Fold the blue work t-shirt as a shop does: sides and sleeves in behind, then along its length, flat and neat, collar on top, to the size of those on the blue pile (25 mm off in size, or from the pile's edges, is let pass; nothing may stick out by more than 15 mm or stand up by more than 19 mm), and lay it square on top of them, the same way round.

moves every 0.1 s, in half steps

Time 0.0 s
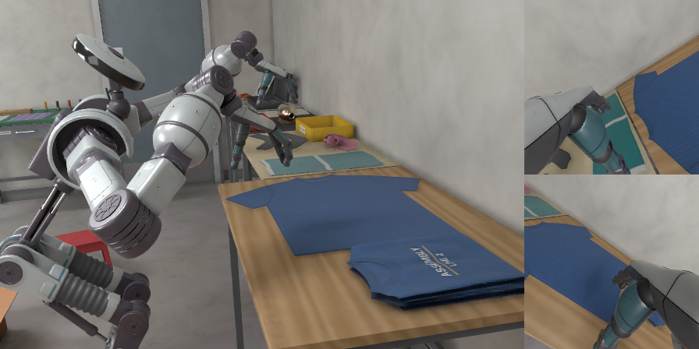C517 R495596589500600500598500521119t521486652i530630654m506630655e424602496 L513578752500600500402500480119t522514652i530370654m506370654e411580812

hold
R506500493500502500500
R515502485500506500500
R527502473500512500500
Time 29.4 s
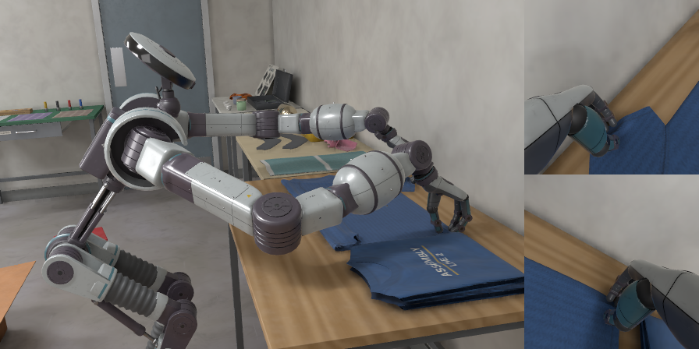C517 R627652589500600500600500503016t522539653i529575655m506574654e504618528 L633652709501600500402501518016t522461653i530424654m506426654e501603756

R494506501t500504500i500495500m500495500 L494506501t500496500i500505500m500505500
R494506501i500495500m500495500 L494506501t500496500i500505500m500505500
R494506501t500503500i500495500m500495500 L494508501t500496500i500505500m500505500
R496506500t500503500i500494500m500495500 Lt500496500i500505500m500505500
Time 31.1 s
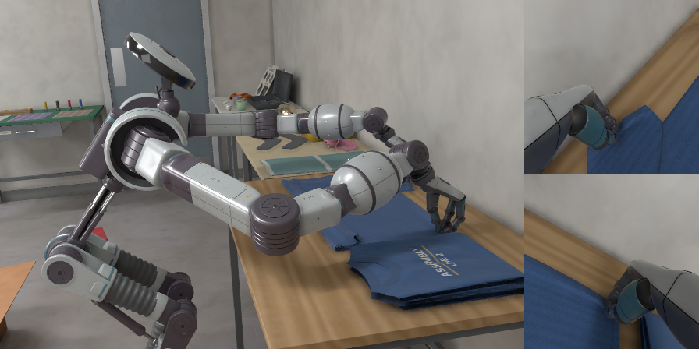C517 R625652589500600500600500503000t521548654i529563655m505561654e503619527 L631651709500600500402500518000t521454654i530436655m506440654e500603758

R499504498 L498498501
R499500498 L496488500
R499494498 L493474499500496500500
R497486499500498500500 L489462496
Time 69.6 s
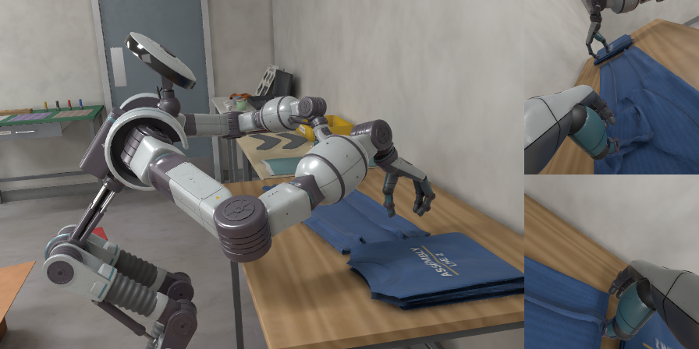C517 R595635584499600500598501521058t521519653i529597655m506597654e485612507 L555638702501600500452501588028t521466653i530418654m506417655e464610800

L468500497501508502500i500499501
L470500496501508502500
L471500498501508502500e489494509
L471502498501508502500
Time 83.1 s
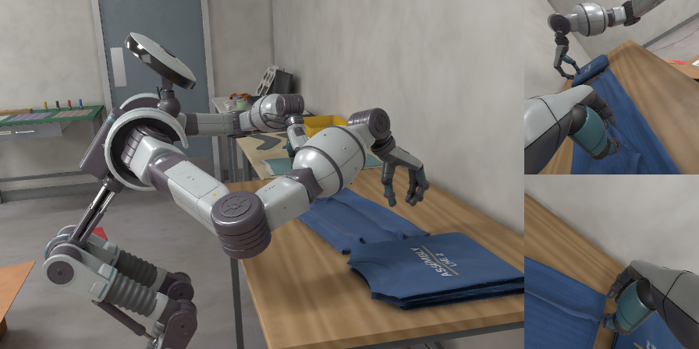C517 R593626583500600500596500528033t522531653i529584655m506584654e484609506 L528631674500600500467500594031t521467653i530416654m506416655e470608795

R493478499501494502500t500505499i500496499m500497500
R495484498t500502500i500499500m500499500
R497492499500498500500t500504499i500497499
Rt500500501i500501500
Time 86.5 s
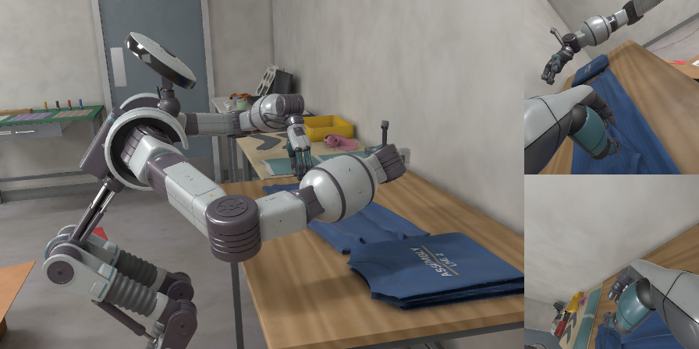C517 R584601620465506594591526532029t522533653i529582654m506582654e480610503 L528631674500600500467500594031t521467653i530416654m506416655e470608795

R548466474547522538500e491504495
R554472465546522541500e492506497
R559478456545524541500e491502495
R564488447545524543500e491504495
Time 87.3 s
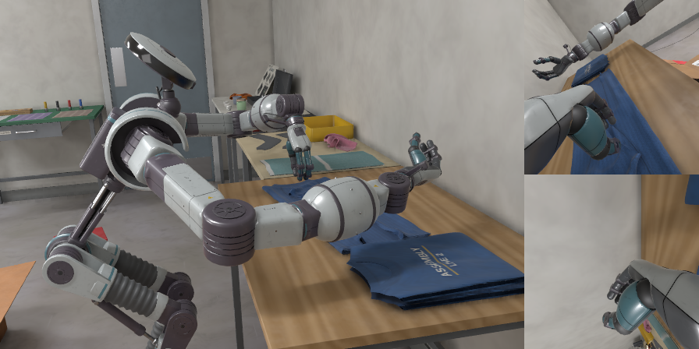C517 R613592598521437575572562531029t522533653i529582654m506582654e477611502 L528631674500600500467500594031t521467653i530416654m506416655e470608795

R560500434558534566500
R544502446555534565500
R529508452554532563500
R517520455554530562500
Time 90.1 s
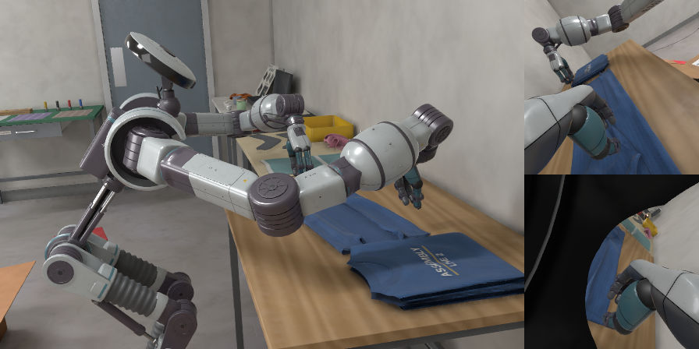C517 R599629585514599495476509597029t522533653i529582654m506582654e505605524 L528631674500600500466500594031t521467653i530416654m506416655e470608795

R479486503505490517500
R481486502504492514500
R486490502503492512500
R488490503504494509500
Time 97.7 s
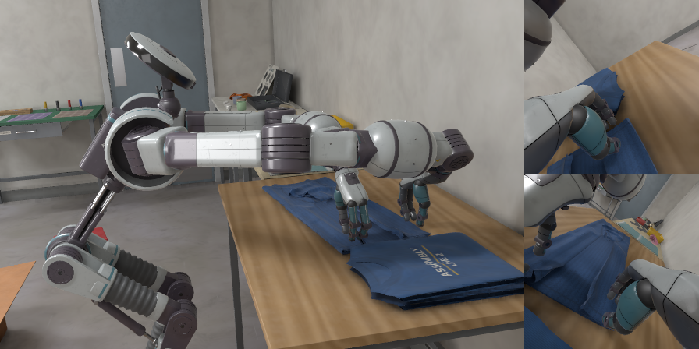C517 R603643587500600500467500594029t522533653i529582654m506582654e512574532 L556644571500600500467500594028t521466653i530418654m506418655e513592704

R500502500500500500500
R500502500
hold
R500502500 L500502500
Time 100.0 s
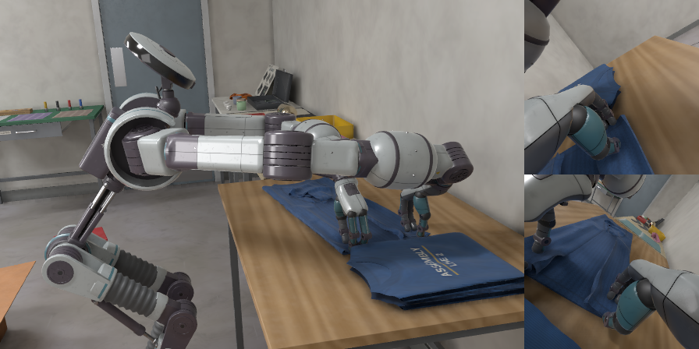C517 R603652587500600500467500594027t522534653i530581654m506581654e513579533 L555651571500600499467501594028t521466653i530418654m505418654e513597704

hold
R500508500t500503500i500497500m500495500 L500510504t500495500i500504500m500504500
R501508502t500503500i500497500m500495500 Lt500495500i500504500m500504500
Ri500497500 Li500504500m500504500
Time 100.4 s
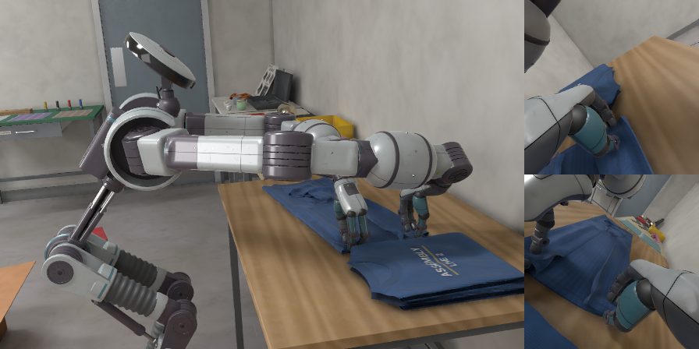C517 R603652588500600500466500594019t522538653i530578654m506576654e513579532 L555651571500600499467501594018t521461653i530423654m505423654e513597705

Rt500503500i500497500m500495500 L501510502t500495500i500504500m500504500
R500506500t500504500i500497500m500495500 L500510504t500495500i500504500m500504500
R501506502i500497500 Lt500494499i500504500m500504500
Rt500504500i500497500m500495500 Lt500494499i500505500m500504500
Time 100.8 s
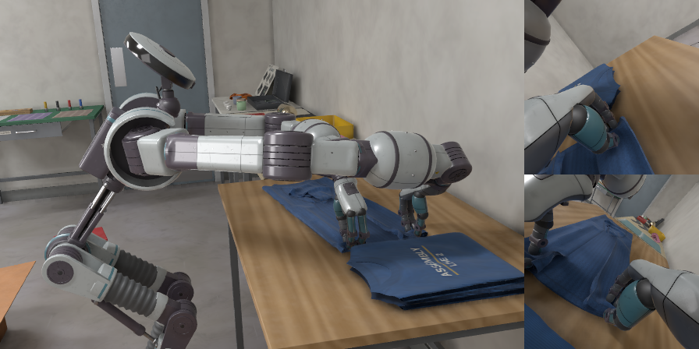C517 R603652588500600500467500594012t522541653i530574654m506571655e513579532 L555651572500600499466501594010t521457654i530427654m505427654e513597705

Rt499504500i500497500m500495500 L501510502t500494499i500505500m500504500
R502508499t499505500i500497500m500495500 Li500505500m500504500
Rt499505500i500496501m500495500 Lt500496500i500505500m500504500
Rt500506500m500494500 Lt500495500i500506500m500505500
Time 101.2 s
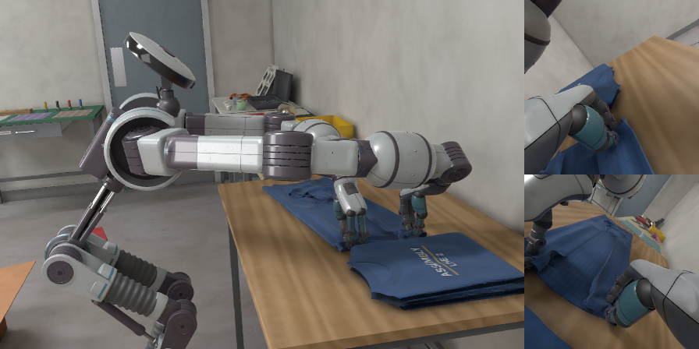C517 R603652588500600500466500594005t521544654i530571655m506566655e513579532 L555651572501600499467501594003t521454653i529431655m505431654e513597705

Rt500506500i500495500 Li500501500m500505500
Rt500507499i500493499m500495499 Lt500498499i500500499m501505500
Rt500503499i500492499m500498499 Lt500496499i500504499m501501500
Rt500505498i500495499m500497498 Lt501483495i500514496m501505498
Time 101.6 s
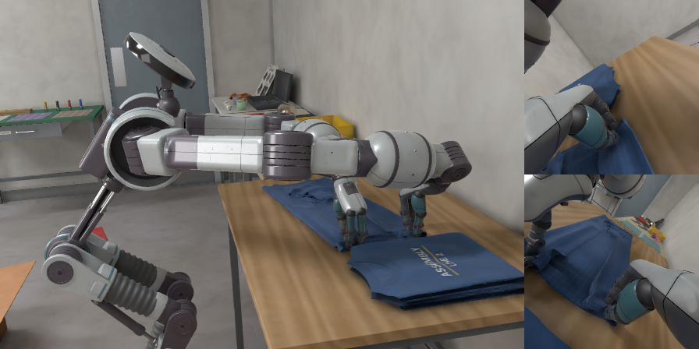C517 R603651588500600500466500594001t521544655i530568656m506564656e513579532 L555651572501600499467501594001t521454654i530431655m506434655e513597705

Rt501512497i500495498m500495498 Lt503470489i499522492m501508495
Rt501518495i499493496m500494497 Lt505461482i499527487m501512493
R501506497t502521494i499490496m501493497 L500510500t505461482
R502502499e498490501 L500502500i500527488
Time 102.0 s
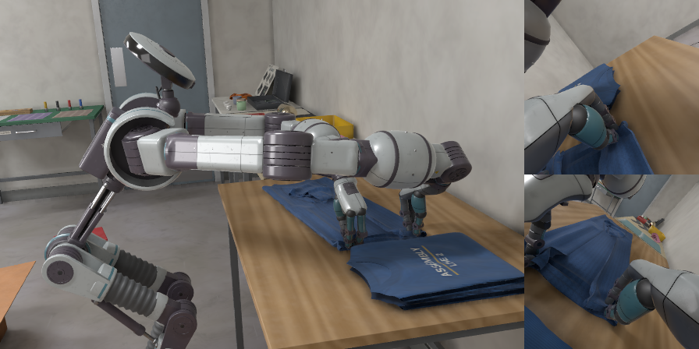C517 R603651588500600500466500594000t521546654i530567655m505564656e513579532 L555651572500600500466501594000t521452654i529434655m507435654e513597705

R503494501m501492496 L499494503
R499482503 L497484503e502482504
R498470505 L498474505m500510495
R497462508 L497464508
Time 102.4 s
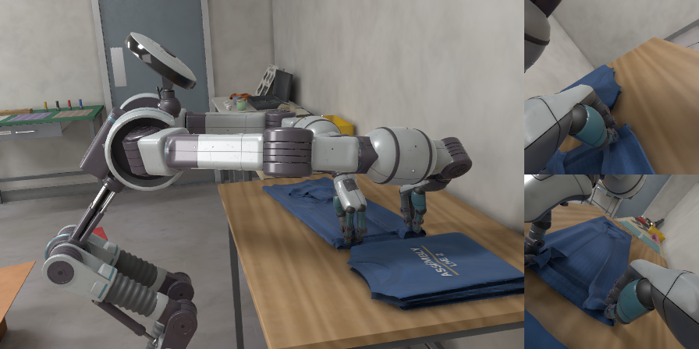C517 R603648589500600500466500594000t521546654i529567655m506564656e512576532 L555647573500600500467500594000t522452654i530435656m507437653e513594706

R496462511 L496462511
R495464513 L497464512
R496466515e496480500 L496466515
R496468515e499480503 L494470516
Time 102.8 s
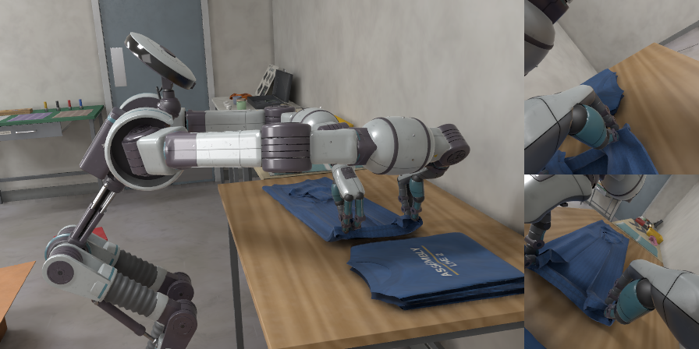C517 R602640591500600500467500594000t521546654i529567655m506564656e512573532 L554640575500600500467500594000t522452654i530435656m506438653e513591709

R494474516e498486501 L494474516
R495480513e501490502 L496480511
R497488508 L497486508
hold
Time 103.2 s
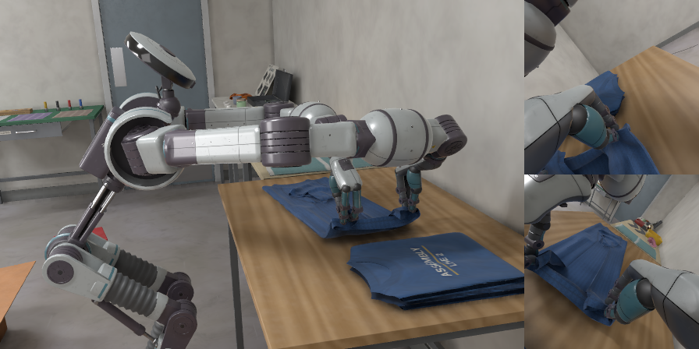C517 R601635594500600500467500594000t521546654i529567655m506564656e511570532 L553635578500600500467500594000t522452654i530435656m506438653e513588712

hold
hold
R500500500
hold
R499496503 L499498503
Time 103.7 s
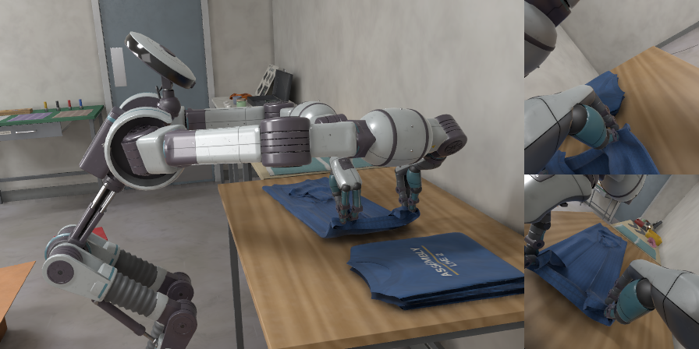C517 R601635594500600500467500594000t521546654i529567655m506564656e511570532 L553635578500600500467500594000t522452654i530435656m506438653e513588712

R493484518 L496486515
R488472536 L491474528
R487462539 L489464533e498476534
R487458534e497478503 L489460533
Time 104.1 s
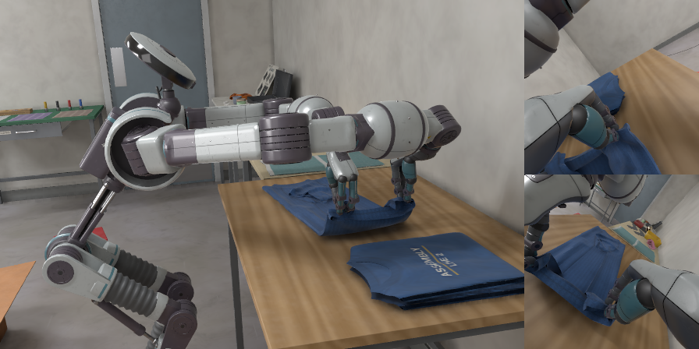C517 R599629601500600499466500594000t521546654i529567655m506564656e511568532 L551629584501600500466501594000t522452654i530435656m506438653e513585717

R488454532e498474505 L488456532
R489452533e499474507 L489454533
R488452538e500476509 L488452536501500502500
R487452539 L487450541
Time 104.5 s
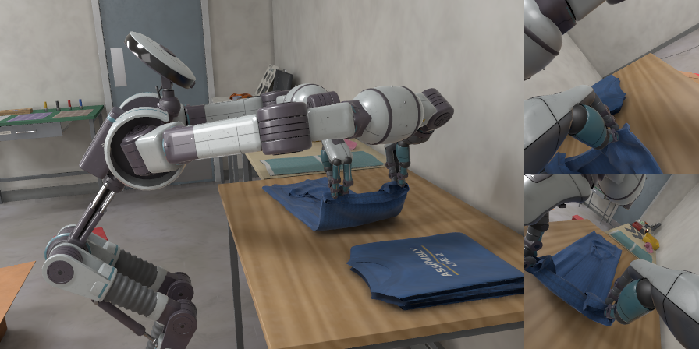C517 R596619608500600499467501594000t521546654i529567655m506564656e511563534 L548619591500600500466500594000t522452654i530435656m506438653e512579724

R485452540 L485452540
R486452541e506498508 L487452539
R487452541 L487454539
R487454539 L487454541
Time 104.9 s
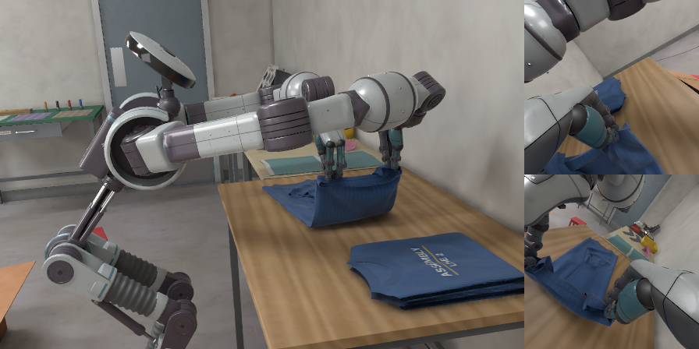C517 R593608617500600499467501594000t521546654i529567655m506564656e512561536 L545608600500600500466500594000t522452654i530435656m506438653e510575732

R486456541 L486454541
R486454541 L486454541
R486454543498500501500e509494516 L486456541500500500500e489476540
R485456544496500500500 L486456543497500499500e483476545
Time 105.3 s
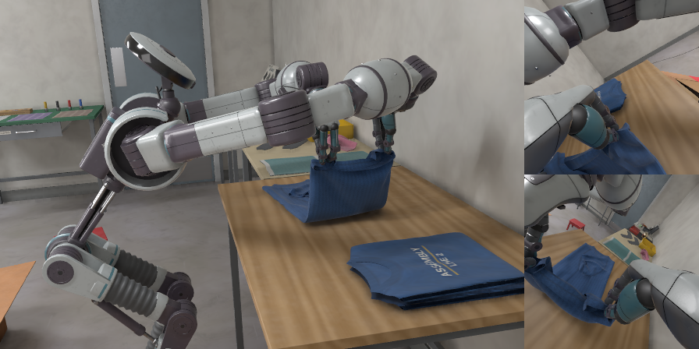C517 R590599626500600498467502594000t521546654i529567655m506564656e513558539 L542599609501600499466501594000t522452654i530435656m506438653e507571740

R483460545493500499500 L485458544496500500500e484486542
R484454547492500497500 L485456546495500498500
R484458547492500497500 L484458547495500498500
R484458549492500497500e511484530 L484458547494500501500
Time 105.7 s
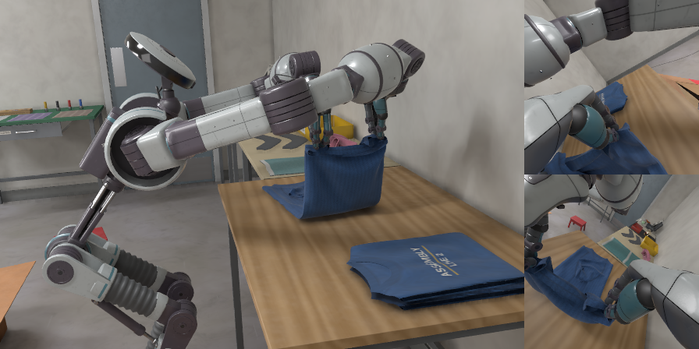C517 R586589636502600492467508594000t521546654i529567655m506564656e514552545 L538589618502600495466506594000t522452654i530435656m506438653e503569750

R484462549492500497500e514492531 L484460547494500501500
R484464549492500497500 L484462547495500498500
R482464549492500497500 L484464549495500498500
R481462552492500497500 L482464549495500498500e474496549
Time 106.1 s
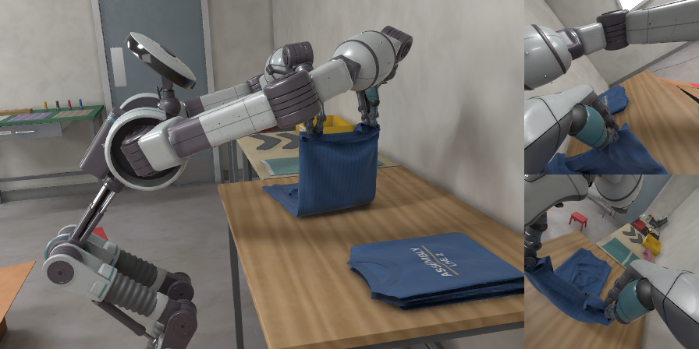C517 R583581646505599486467514593000t521546654i529567655m506564656e517549552 L535581628504599490466510594000t522452654i530435656m506438653e498568760

R480466553492500497500 L481468552495500498500e472498550
R480472555490500498500 L480472555496500500500e470500551
R479484557490500498500e513490544 L481482556494500501500e464510553
R480494559492498497500e517500543 L480494559494500501500
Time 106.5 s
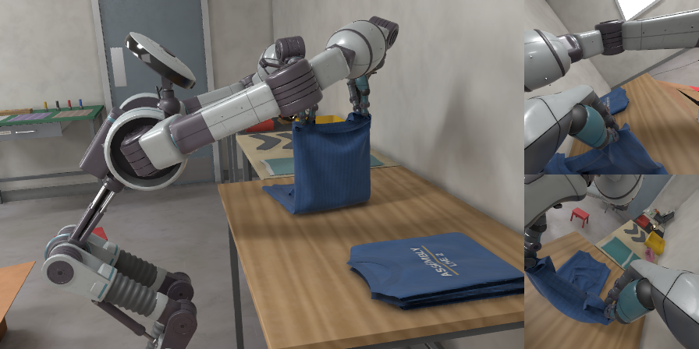C517 R578576658506598480467521592000t521546654i529567655m506564656e519543561 L530576640505599486466515593000t522452654i530435656m506438653e491568772

R480510559492500497500e515502539 L480508559495500498500
R480516559492500497500e511494539 L481518556495500498500
R479528557492500497500e510496537 L480528555496500500500
R481532552491500495500e509496535 L481530552496500500500
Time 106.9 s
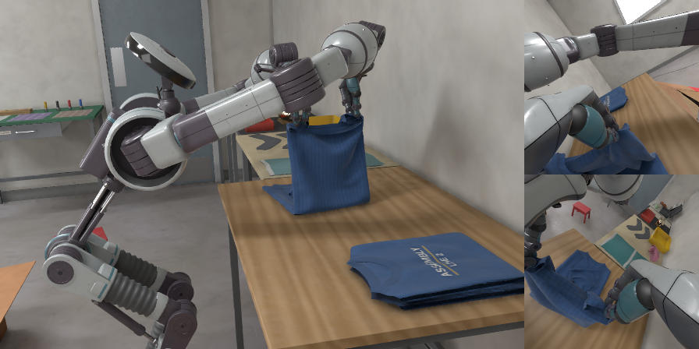C517 R574580670509596473468528590000t521546654i529567655m506564656e521543570 L526580652507598482466519592000t522452654i530435656m506438653e483575784

R482536549492500497500e509498535 L482534549493502499500
R482538549492500497500e510500537 L482536549493502499500
R483538551492500497500e509498540 L482540549495500498500
R482540549492500497500e509500540 L482540549495500498500
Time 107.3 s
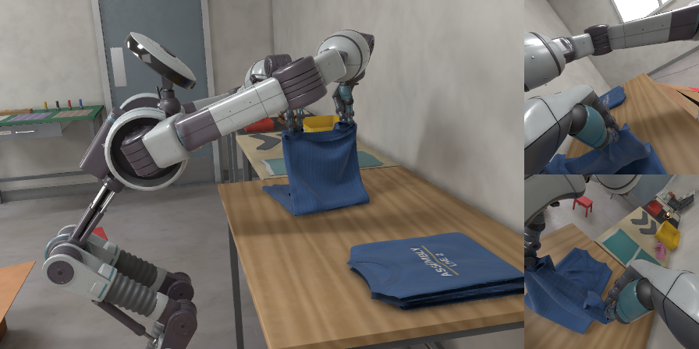C517 R570588680511594467469535588000t521546654i529567655m506564656e523542578 L523588663509597477467524591000t522452654i530435656m506438653e472584795

R484540547492500497500e509502540 L484538549496500500500
R484540547492500497500e508500542 L484540549496500500500
R484540547492500497500 L484540547493500499500
R482542548492500497500 L483542545493500499500
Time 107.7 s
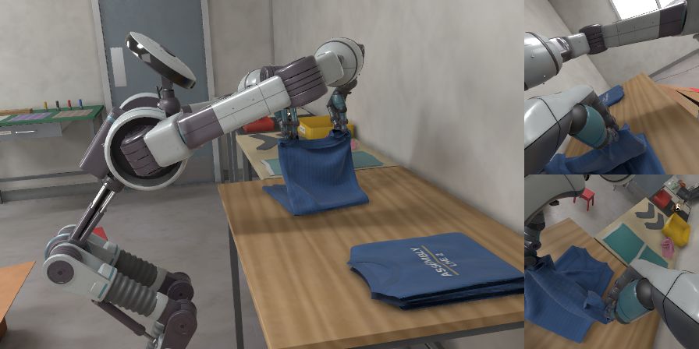C517 R567597690513591461470541586000t521546654i529567655m506564656e525543587 L519597673510596473468529590000t522451654i530435656m506437653e460592804

R484542547492498497500 L485542544496500500500
R485542546492498497500e505506546 L485542544496500500500
R485544544492500497500e504504549 L485542544495500498500
R483544545492500497500e502502549 L485544546493500499500
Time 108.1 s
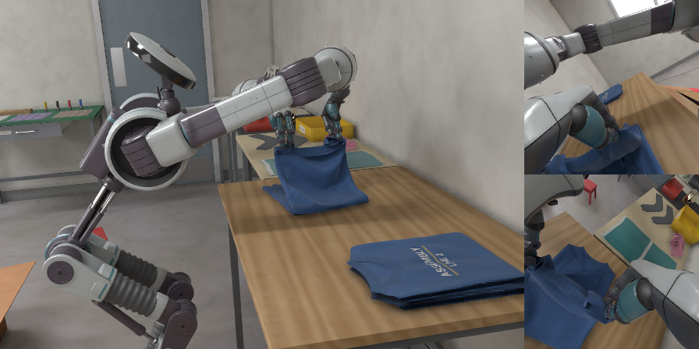C517 R563607700515588455470547583000t521546654i529567655m506564655e526544598 L516606682511594469468533589000t522451654i530435656m506437653e447599812

R483544545492500497500 L485544544493500499500
R485546544492500497500 L485546544495500498500
R486548543492500497500 L484546542495500498500
R486546541492500497500 L486546541495500498500
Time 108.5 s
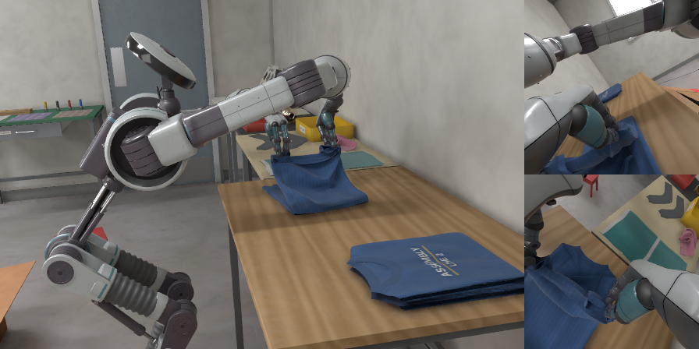C517 R560616709517585450471553580000t521546654i529567655m506564655e527547609 L512616691513593465469538587000t522451654i530435656m506437653e432604817

R486546541492500497500e499512553 L486546541495500498500
R486548541492500497500e498512554 L486546541493500499500
R486548541491500495500e496514556 L485546540493500499500
R485548540491500495500e496516554 L487548539495500498500
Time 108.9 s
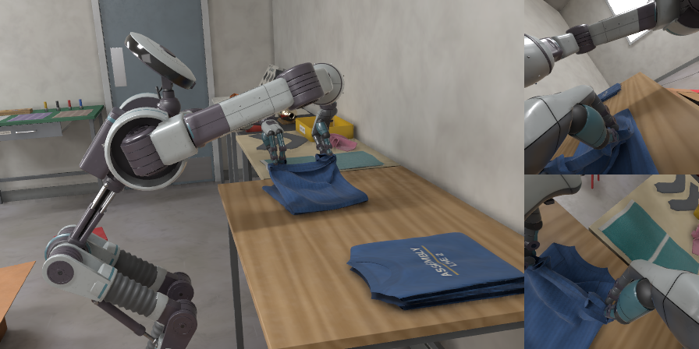C517 R557627717519581444473559576000t521546654i529567655m506564655e527550621 L509626700514591460469542585000t522451654i530435656m506437653e417607821

R488546536494500496500e496516550 L489544535496500500500
R490540531495498498500 L490540533496500500500
R491532524495498498500 L491532524
R495522518 L494522516497500499500
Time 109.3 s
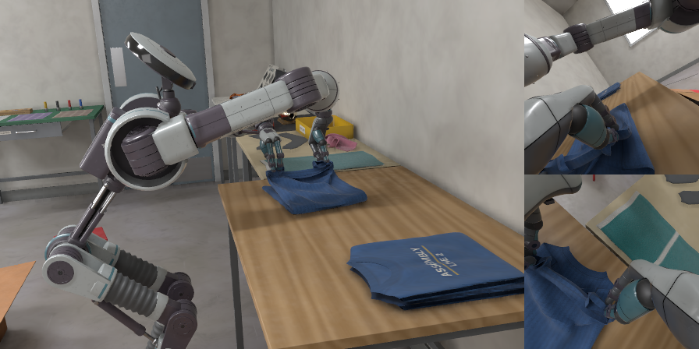C517 R555634724521578441473563573000t521546654i529567655m506564655e526554631 L507634706515589458470545584000t522451654i530435656m506437653e408607822

R497512508499500498500 L497512508
L499504503
hold
hold
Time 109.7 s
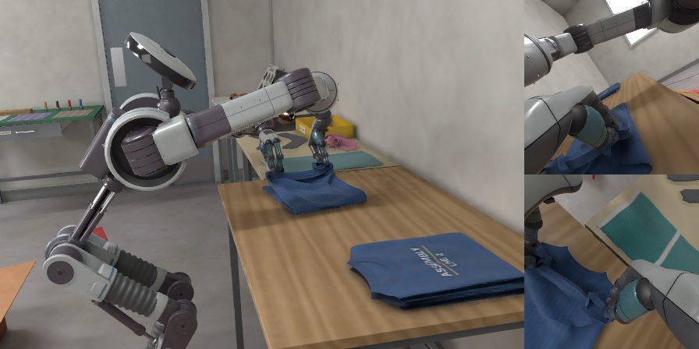C517 R555635724521578441474563573000t521546654i529567655m506564655e526554632 L507635707515589457470545584000t522451654i530435656m506437653e406607822

hold
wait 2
R500504500 L500506500
R501512502498500501500 L500512500499500498500
R499520503497500499500 L499520503497500499500e494498501
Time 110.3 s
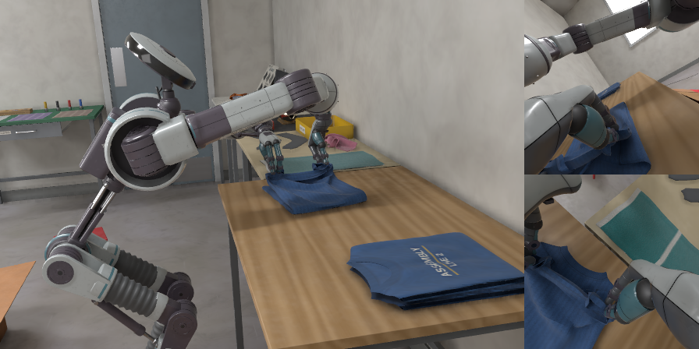C517 R555637724521577440474563573000t521546654i529567655m506564655e526555633 L507637707516589457470546584000t522451654i530435656m506437653e406608822

R497526503497500499500 L500524504497500499500
R499528503495500498500 L500528504497500499500
R499532503 L499532503496500500500
R500532504497500499500 L499530503495500498500
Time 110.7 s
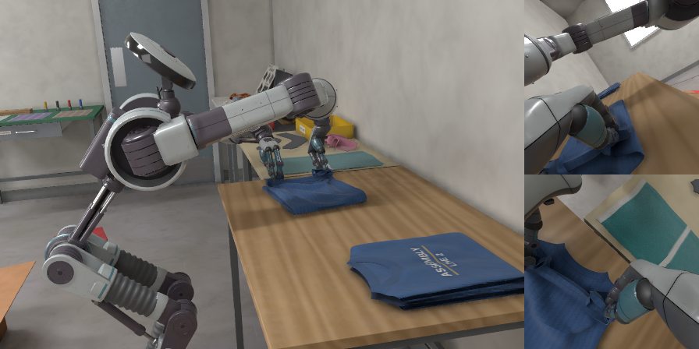C517 R554643725522576438474566571000t521546654i529567655m506564655e526558635 L507643707516587454470548582000t522451654i530435656m506437653e404609822

R501528502497500499500 L499528503
R501522502497500499500e505522507 L499522503
R499514503497500499500e503526503 L499516503497500499500
R498508501
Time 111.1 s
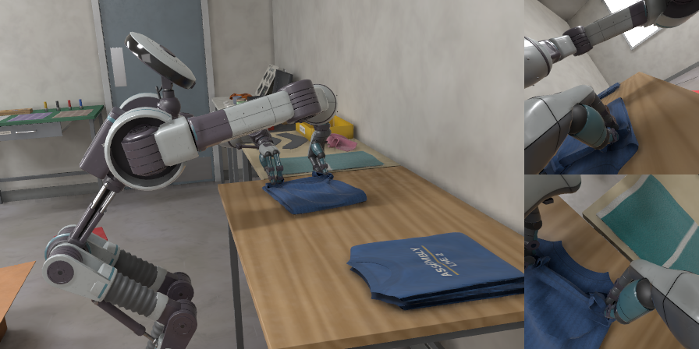C517 R554647725522574437475567570000t521546654i529567655m506564655e527563637 L507647708517586453471550581000t522451654i530435656m506437653e403610822

L500504500500500500500
R500500500
hold
hold
Re502506499 L500500500
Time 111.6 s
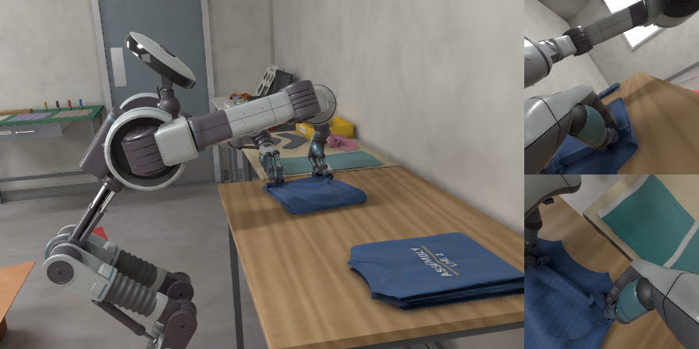C517 R554648725522574437475567570000t521546654i529567655m506564655e527564637 L507647708517587453471550582000t522451654i530435656m506437653e403610822

R499498503t501513495i500494497m500497497e503512497 L499498503t503471487i499519491m500504497
Rt501500498i500506499m500509499e505518496 Lt501494495i499500497m499491500
R499500503t500488499i500518501m500513498e505520496 L499500503t499513499i498484500m500485501
R499498503t500484500i500517500m500519500 L499498503t499519500i495483500m500483501
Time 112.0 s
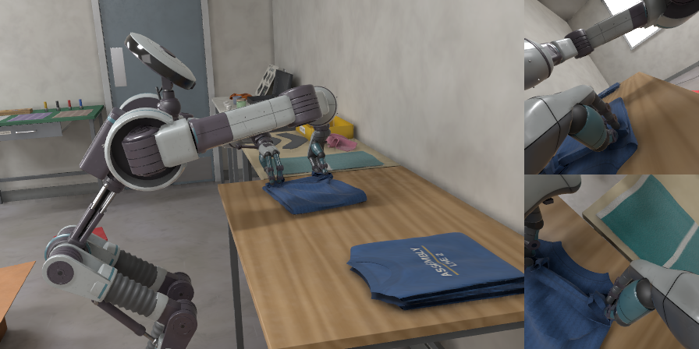C517 R554647726522574437475567570006t522545653i530572655m506571654e528567636 L506647708517587453471550582000t521451651i532432654m506430653e402611822

R499498503i500513500 L499498503t500522502i497480500m500483502
R499496503t500493500i500504499 L499498503t500511501i499490499m500491501
R499498503 L499500503t500503501i500496500
R500498504e501510502 L500498504t500499500
